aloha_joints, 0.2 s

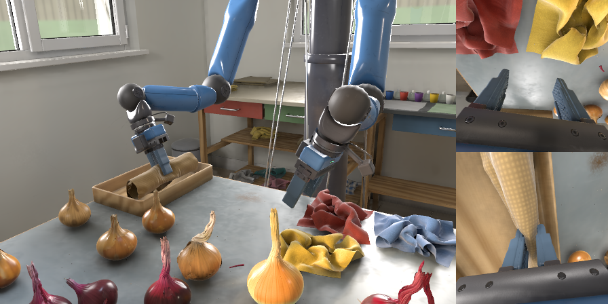R joints 8 20 80 26 -105 -5, 550 -189 64, -2 43 -90, -4 90 43, 18. L joints 13 20 87 26 -109 -98, 550 231 95, 4 -42 -91, 100 -4 6, 70. Torso joints 655. Base. Camera 1262 589 452, -75 -58 -31, -60 80 -3
[0.233, 0.352, 1.511, 0.456, -1.895, -1.715, 0.74, 0.145, 0.356, 1.403, 0.453, -1.827, -0.089, 0.19, 0.655, 0.000, 0.000, 0.000]

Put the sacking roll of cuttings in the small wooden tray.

[0.233, 0.352, 1.511, 0.456, -1.895, -1.716, 0.74, 0.161, 0.362, 1.381, 0.460, -1.820, -0.108, 0.13, 0.656, 0.000, 0.000, 0.000]
